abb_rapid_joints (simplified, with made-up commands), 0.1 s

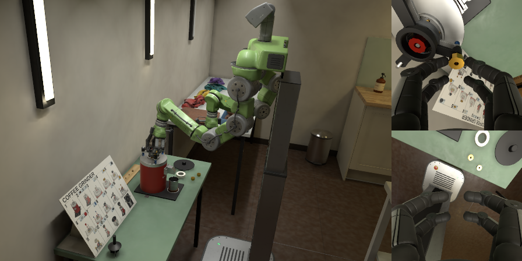R joints -35 -61 73 101 122 146 -138, 259 -71 1019, 0 0 -100, 42 -91 0, 20, tips 19 -18 131, 18 18 130, -18 18 130, -18 -18 130. L joints -17 -2 37 80 114 137 99, 522 130 996, 18 20 -96, -75 66 -1, 26, tips 19 21 147, 18 -21 146, -18 -21 147, -18 21 147. Torso joints 843. Base. Camera -53 1595 1811, 21 -89 -40, -96 -26 7
T_ROB_R: MoveAbsJ [-35.3,-61.3,72.6,100.5,121.9,145.6,-137.9], v10, fine, tool0;
T_ROB_R: g_MoveTo 20.3;
T_ROB_R: Set_thumb [18.7,-18.3,130.6];
T_ROB_R: Set_index [18.4,18.1,130.4];
T_ROB_R: Set_middle [-18.4,17.9,130.4];
T_ROB_R: Set_ring [-18.4,-18.1,130.2];
T_ROB_L: MoveAbsJ [-16.5,-1.8,36.7,79.7,113.9,136.5,98.8], v10, fine, tool0;
T_ROB_L: g_MoveTo 25.5;
T_ROB_L: Set_thumb [18.6,20.7,146.9];
T_ROB_L: Set_index [18.4,-20.9,146.4];
T_ROB_L: Set_middle [-18.4,-21.1,146.9];
T_ROB_L: Set_ring [-18.4,20.8,146.9];
Set_torso [843.3];
Set_base [0.0,0.0,0.0];

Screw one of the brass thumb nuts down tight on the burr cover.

T_ROB_R: g_MoveTo 20.1;
T_ROB_R: Set_thumb [18.7,-18.4,130.6];
T_ROB_R: Set_index [18.4,18.2,130.3];
T_ROB_R: Set_middle [-18.4,18.2,130.0];
T_ROB_R: Set_ring [-18.4,-18.2,130.1];
T_ROB_L: MoveAbsJ [-17.1,3.2,35.9,73.7,102.8,148.3,116.8], v300, fine, tool0;
T_ROB_L: g_MoveTo 25.0;
T_ROB_L: Set_thumb [18.6,20.6,146.9];
T_ROB_L: Set_index [18.4,-19.8,146.2];
T_ROB_L: Set_middle [-18.4,-20.7,146.4];
T_ROB_L: Set_ring [-18.4,20.8,147.0];
Set_base [-0.2,0.0,0.0];
